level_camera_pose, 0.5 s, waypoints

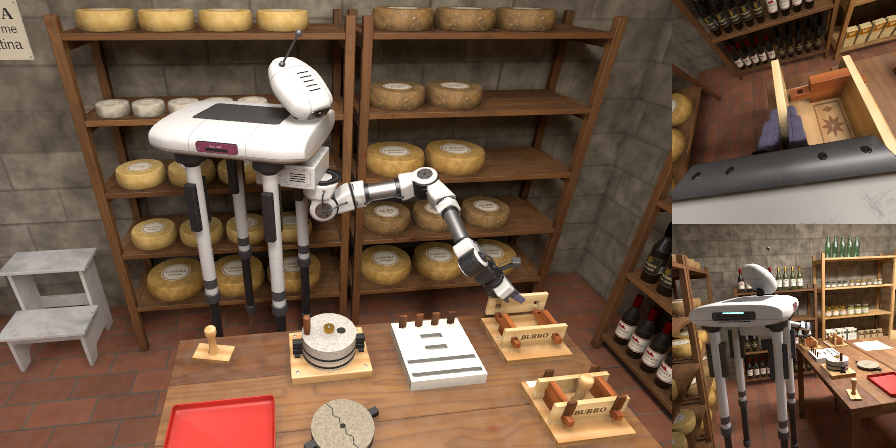R 573 849 1048, 77 63 11, 13 0 -99, 11. Base. Camera 951, 1 50 87, 100 -1 0
R643712512577563511513500401011 B500500500

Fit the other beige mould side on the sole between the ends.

R643718512577563511513500401000
